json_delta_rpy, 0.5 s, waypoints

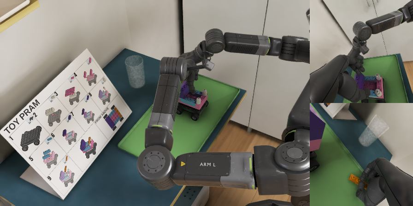R 584 -188 6, 5 2 -100, 92 39 5, 0, tips 17 38 106, 19 54 107, 7 44 65, -10 42 58, -21 41 53. L 461 -47 150, -12 -19 -97, -48 87 -11, 44, tips 15 -17 125, 23 -76 125, 6 -76 126, -10 -40 66, -21 -39 60. Base. Camera -26 767 1034, 44 -54 -71, -82 -57 -8

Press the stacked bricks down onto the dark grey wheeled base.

{"right": {"position": {"x": 0.0, "y": 0.3, "z": -0.1}, "rotation": {"roll": 0.0, "pitch": 0.0, "yaw": -0.1}, "thumb": {"thumb_x": 0.9, "thumb_y": 2.1, "thumb_z": -1.0}, "index": {"index_x": 0.2, "index_y": -2.8, "index_z": -1.7}, "middle": {"middle_x": 0.0, "middle_y": 0.0, "middle_z": 0.2}, "ring": {"ring_x": -0.1, "ring_y": 0.1, "ring_z": 0.0}, "little": {"little_x": -0.1, "little_y": 0.1, "little_z": -0.7}}, "left": {"position": {"x": 0.9, "y": 36.4, "z": 2.8}, "rotation": {"roll": -7.6, "pitch": 9.9, "yaw": 19.6}, "thumb": {"thumb_x": 0.1, "thumb_y": -0.2, "thumb_z": 0.0}, "index": {"index_x": 0.0, "index_y": -0.1, "index_z": 0.0}, "middle": {"middle_x": 0.0, "middle_y": -0.1, "middle_z": 0.0}, "ring": {"ring_x": -0.1, "ring_y": 0.1, "ring_z": 0.0}, "little": {"little_x": 0.3, "little_y": 0.5, "little_z": -0.3}}, "base": {"forward": 0.0, "left": -0.1, "turn_left": 0.0}}
